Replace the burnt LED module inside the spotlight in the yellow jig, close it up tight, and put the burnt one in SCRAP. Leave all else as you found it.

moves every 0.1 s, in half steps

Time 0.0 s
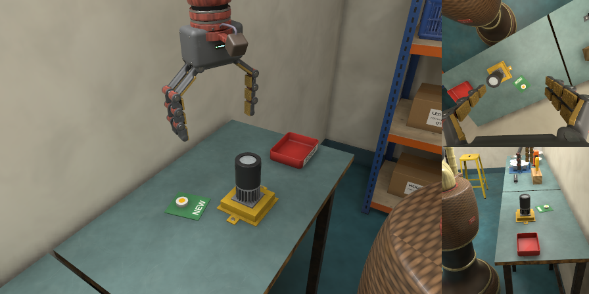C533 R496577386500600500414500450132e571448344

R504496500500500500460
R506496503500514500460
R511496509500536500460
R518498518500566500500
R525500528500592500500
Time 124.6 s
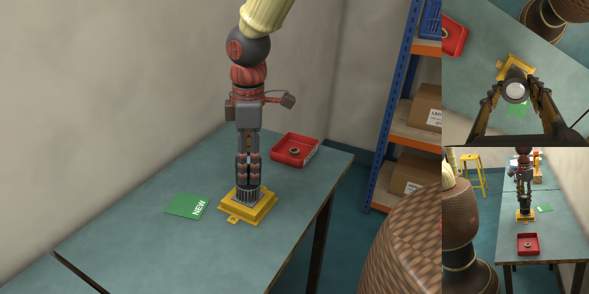C533 R512616405500600500486500401058e558462364

R504496500500608500500
R504496500500608500500
R504496500500608500500
R504496498500608500500
R504496498500608500500
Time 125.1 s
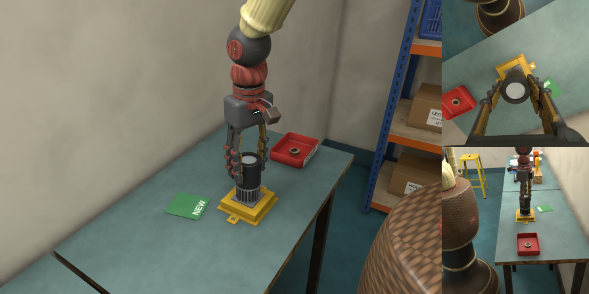C533 R512616405500600500410500457058e559462364

R504496498500608500500
R504496500500610498500
R504496500500610498500
R504496498500608500500
R504496498500608500500
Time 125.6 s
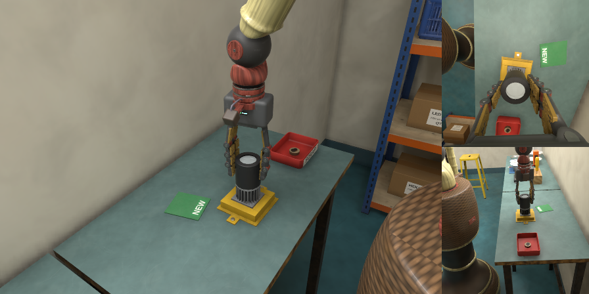C533 R512616405500600500414500552058e559462364

R504496498500608498500
R504496498500608498500
R504496498500608500500
R504496498500610500500
R504496498500598500500
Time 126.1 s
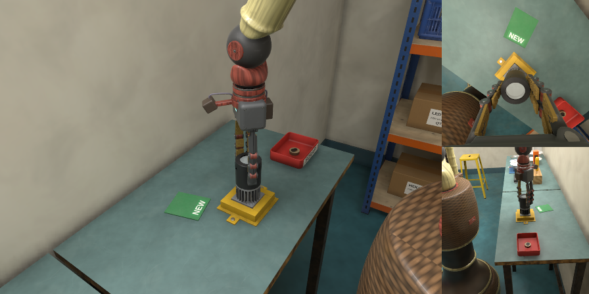C533 R512616405500600500495500600058e559462364

R504496500500576500500
R504496500500548500500
R502496500500522500500
hold
hold
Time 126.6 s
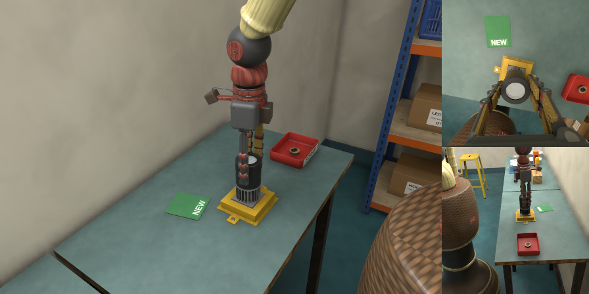C533 R512616405500600500534500594058e558462364

hold
hold
R504496500
R504494500
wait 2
R504494500500500500510
hold
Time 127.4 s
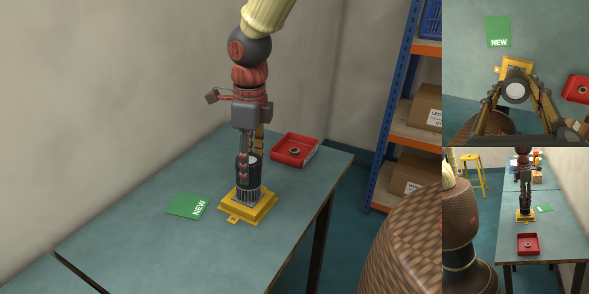C533 R512616405500600500533500594058e559462364

hold
hold
R502496500
hold
R502498500500488500500
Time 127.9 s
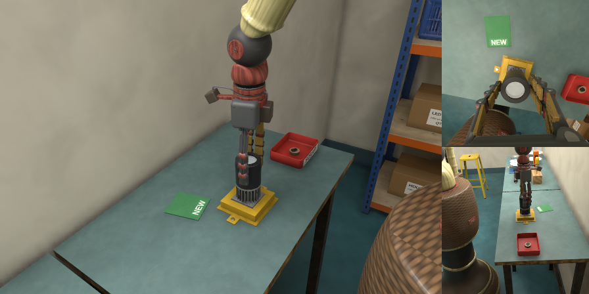C533 R512616405500600500533500594068e559462364

R502498500500468500500
R502498500500442500500
R502496498500416500500
R502496498500400500500
R502496500500394500500
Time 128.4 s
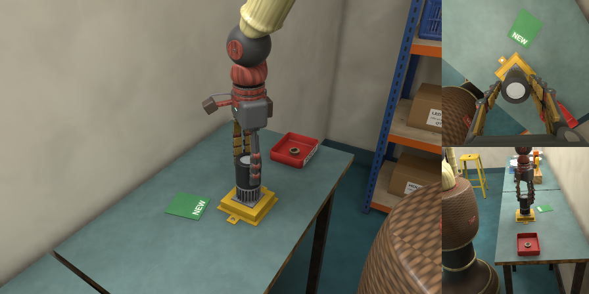C533 R512616405500600500467500594068e559462364

R502498500500394500500
R502496500500394500500
R504496500500394500500
R504496500500394500500
R504498500500394500500
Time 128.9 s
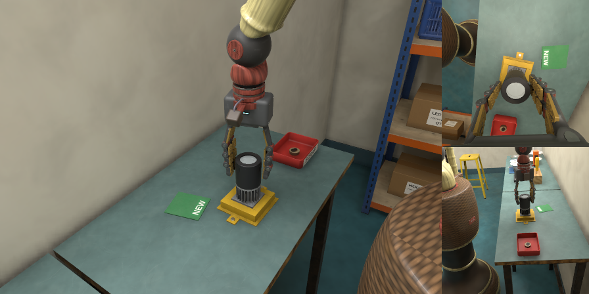C533 R512616405500600500404500526068e559462364

R502498500500394500500
R502496500500394500500
R502496500500394500500
R502496500500394500500
R504498498500394500500
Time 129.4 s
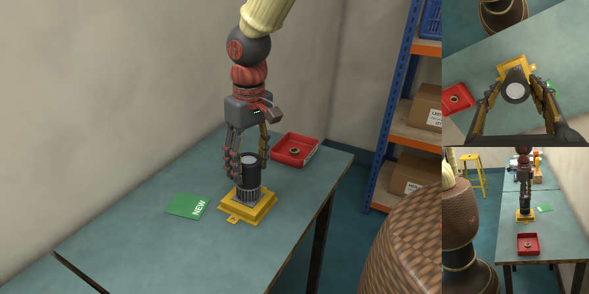C533 R512616405500600500423500436068e558462364

R504496500500404500500
R502496500500426500500
R502496500500454500500
R502498498500478500500
hold
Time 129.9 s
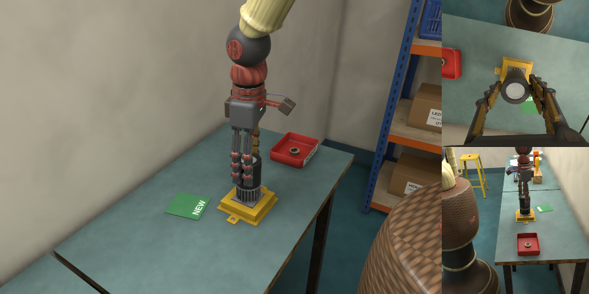C533 R512616405500600500462500407068e558462364

hold
hold
R504496500500502500460
R504496500500502500460
R502496500500500500460
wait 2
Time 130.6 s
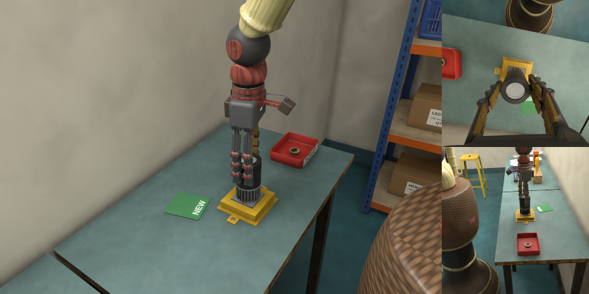C533 R512616405501600500462500408061e558462364

R504498500500500500460
R504498500500500500490
R504498500500500500490
R504498500500510500490
R504498500500530500500
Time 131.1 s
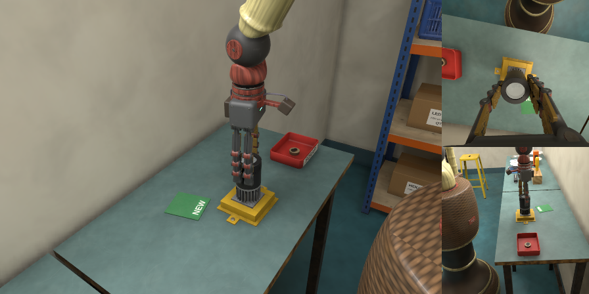C533 R512616405501600500459500409058e558462364

R502498500500554500500
R502498500500576500500
R502498500500590500500
R502498500500596500500
R502498500500596500500
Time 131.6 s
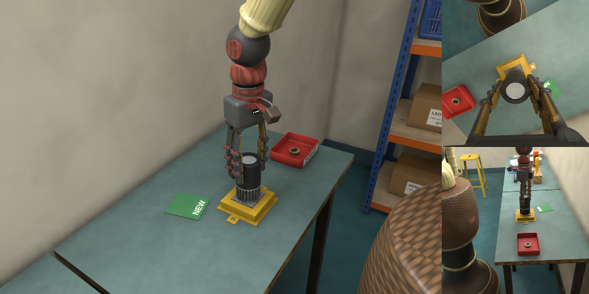C533 R512616405501600499411500455058e558462364

R502498500502596500500
R502498500502596500500
R504498500500596500500
R504498500500596500500
R504498500500596500500
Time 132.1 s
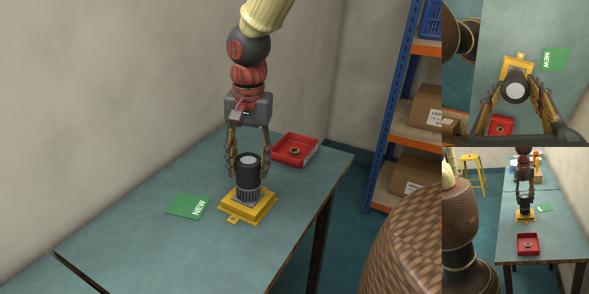C533 R512616405500600499408500539058e558462364

R502498500500592500500
R504498500500582500500
R504498500500572500500
R504498500500564500500
R504498500502556500500
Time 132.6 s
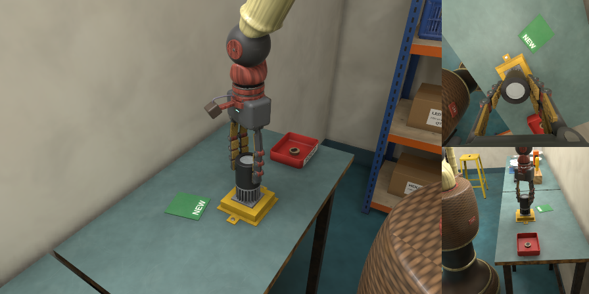C533 R512616405500600499456501590058e558462364

R504498500502550500500
R504498500500544500500
R504496500500538500500
R504496500500528500500
hold
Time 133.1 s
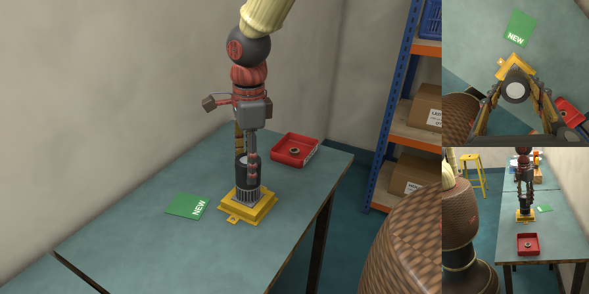C533 R512616405500600500488500599058e558462364

hold
hold
R504498500500504500540
R504498500500506500540
R504498500500506500540
R504496500500504500540
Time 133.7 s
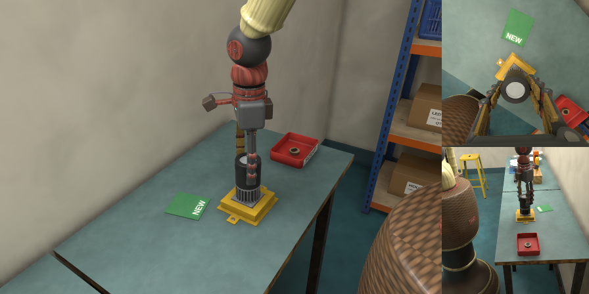C533 R512616405500600500492500600063e559462364

R502496500500500500540
R500496500500500500540
R502498500500500500540
R502494500500500500540
R504486498500500500536
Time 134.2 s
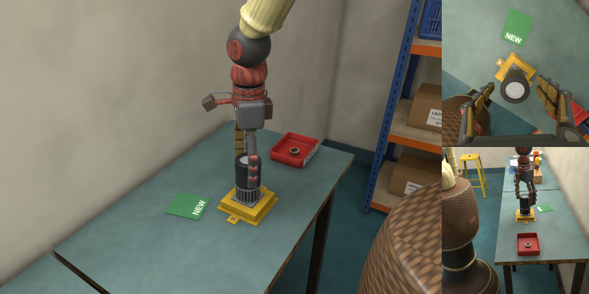C533 R512616405500600499493501600105e558462364

R502472498500498500500
R502454500500484500500
R502438500500466500500
R504424500500444500500
R504418498500428500500
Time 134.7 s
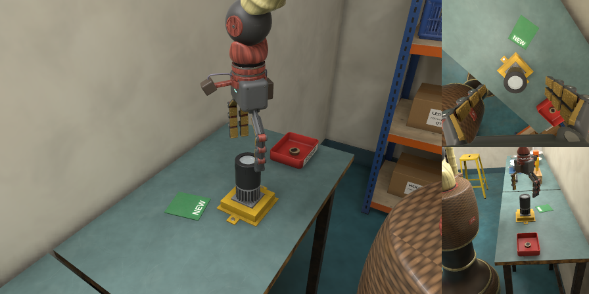C533 R512604405500600500470500595132e564456359

R502420500500422500500
R502426500500424500500
R502438500500438498500
R502448500498454498500
R502464500498476500500
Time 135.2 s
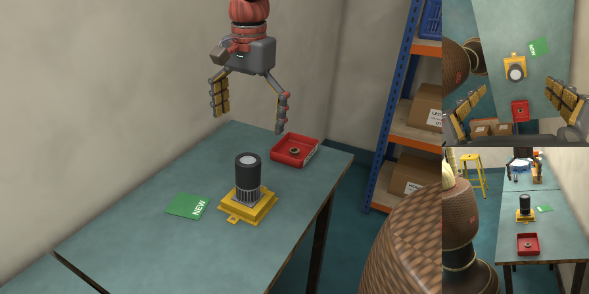C533 R512587405500600500421500561132e572450351

R502474502
R504486500500500500500
hold
hold
hold
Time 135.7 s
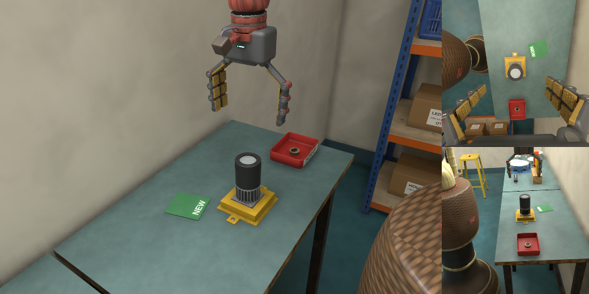C533 R512584405500600500419500558132e574449350

hold
hold
R504498498
hold
hold
hold
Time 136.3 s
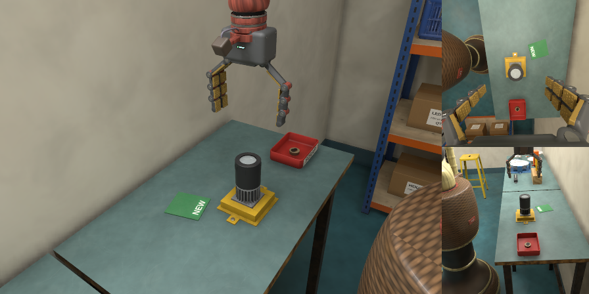C533 R512584405500600500419500558132e574449350

hold
hold
hold
hold
hold
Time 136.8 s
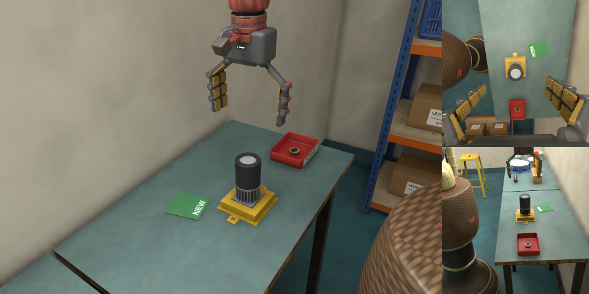C533 R512584405500600500419500558132e574449350

done
